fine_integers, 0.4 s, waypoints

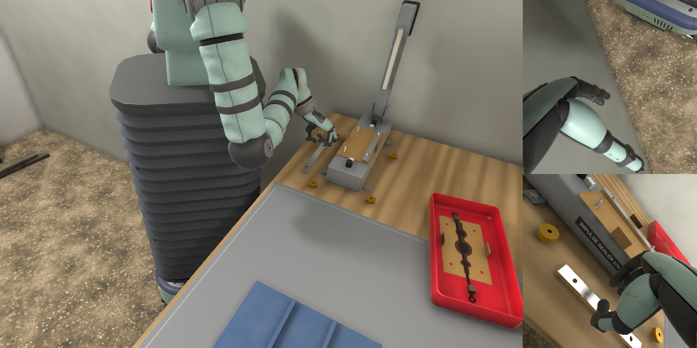R 327 -122 792, 0 -1 -100, 81 -59 0, 12, tips 14 22 90, 14 57 91, 5 37 62. L -103 383 500, -68 30 -67, -70 0 71, 81, tips 13 10 103, 18 -89 104, 3 -89 105. Base. Camera -2 -906 1366, 15 75 -64, 98 -17 3
32660,-12151,79176,27939,14255,-63,1245,1431,2187,9033,1427,5724,9146,521,3660,6242,-10257,38314,49984,17156,-19436,-10520,8060,1272,1028,10333,1780,-8899,10427,344,-8949,10526,0,0,0

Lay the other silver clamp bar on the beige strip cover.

32740,-12196,75705,27972,14278,-64,1255,1424,2181,9033,1435,5726,9157,521,3670,6227,-10284,38336,49973,17157,-19435,-10524,8060,1268,1027,10333,1784,-8897,10428,344,-8946,10526,12,3,1
